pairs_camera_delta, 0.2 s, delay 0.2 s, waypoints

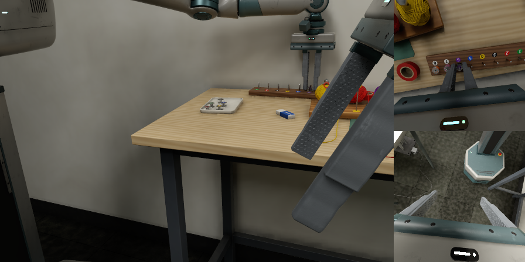R 104 38 321, -41 82 39, 25 -32 92, 128. L 370 -147 1130, 5 94 33, -89 -11 45, 20. Base. Camera 289, -6 -94 -33

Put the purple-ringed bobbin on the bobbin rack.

R: position x=+0 y=-1 z=+0 | L: position x=+0 y=-8 z=-3 rotation rx=+0.3 ry=+0.8 rz=+0.1 grip=+7 | base forward=+0 left=-1 turn_left=+0.0
